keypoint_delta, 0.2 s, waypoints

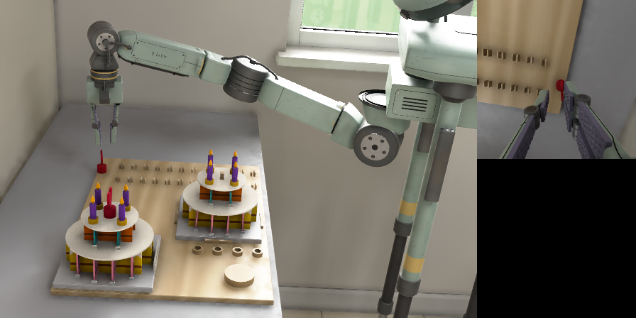R -283 653 1466, 1 100 -1, -98 0 -19, 22. Camera 1570, 3 43 90, 100 -7 0

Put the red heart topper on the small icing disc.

R489507508497500501497499501
